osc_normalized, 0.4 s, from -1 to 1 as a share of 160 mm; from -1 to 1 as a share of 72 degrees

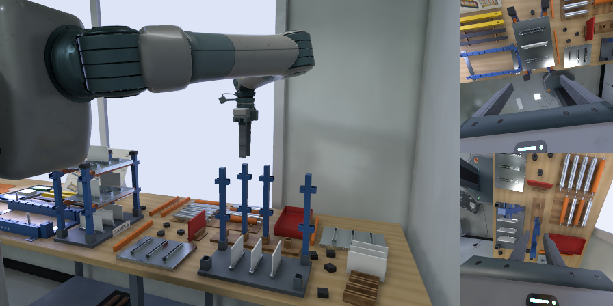R 690 -278 1151, 0 1 -100, 100 0 0, 37. L 497 343 1310, 0 0 -100, 0 -100 0, 128. Base. Camera -381 -622 1342, 92 35 -17, 35 -94 0

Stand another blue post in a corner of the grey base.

[0.008, 0.002, -0.307, 0.000, 0.000, -0.014, 0.42, 0.000, 0.000, 0.000, 0.000, 0.000, 0.000, -1.00, 0.000, 0.000, 0.000]
